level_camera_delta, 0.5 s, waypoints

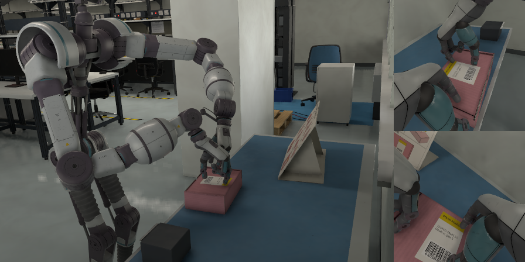R 34 611 1314, -13 99 5, 92 14 -36, 41, tips 22 18 153, 21 103 155, 9 54 93. L 39 618 1470, -37 93 1, -34 -14 93, 23, tips 21 -28 153, 22 -88 154, 9 -54 93. Base. Camera 714, -2 30 95, 100 6 0

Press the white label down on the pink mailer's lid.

R444500573500500501498t500500500i501495500m500499500 L500512500503500501514t500500500i495472499m500500500 B500500500
